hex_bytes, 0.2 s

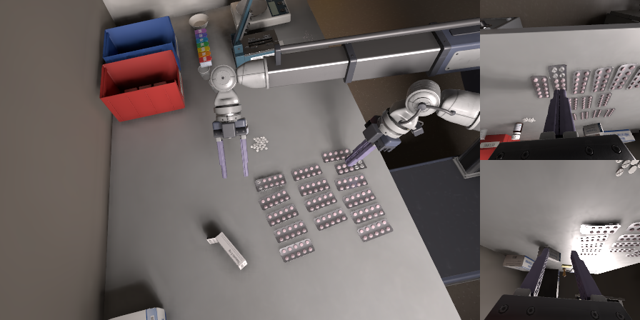R -95 712 375, 3 69 -72, 100 0 4, 44. L 212 754 414, -48 87 -12, 23 -1 -97, 0. Camera 790, -10 86 50, 99 12 0

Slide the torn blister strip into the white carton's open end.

8008008008008008007338358057FD801847800800
